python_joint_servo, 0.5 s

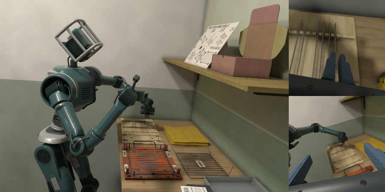R joints 39 28 3 108 -65 89 -34, 417 -148 442, -1 100 -9, 100 1 0, 110. L joints 68 69 -94 84 -135 86 121, 420 597 96, -7 68 -73, 100 9 -2, 8. Torso joints 448. Base. Camera 600 -1332 691, -11 97 -21, 99 13 9
right.servo_j([0.680, 0.489, 0.050, 1.877, -1.130, 1.557, -0.591])
right.gripper.move(0.110)
left.servo_j([1.191, 1.208, -1.637, 1.467, -2.358, 1.502, 2.116])
left.gripper.move(0.008)
torso.move(0.448)
base.move(0.000, 0.000, 0.000)

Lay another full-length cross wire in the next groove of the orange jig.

right.servo_j([0.678, 0.489, 0.050, 1.878, -1.129, 1.557, -0.592])
left.servo_j([1.158, 1.185, -1.618, 1.221, -2.310, 1.442, 2.088])
left.gripper.move(0.009)
